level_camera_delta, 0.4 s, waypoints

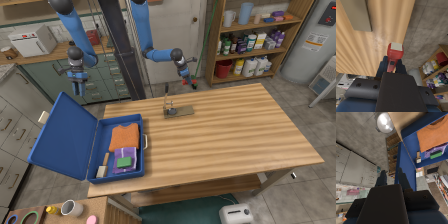R -574 573 678, -14 84 -53, 97 1 -25, 33. L 95 685 864, 37 93 1, -3 0 100, 25. Base. Camera 837, -6 75 65, 100 8 0

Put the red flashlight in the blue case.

R500500500 L500500500500500500494 B500481501
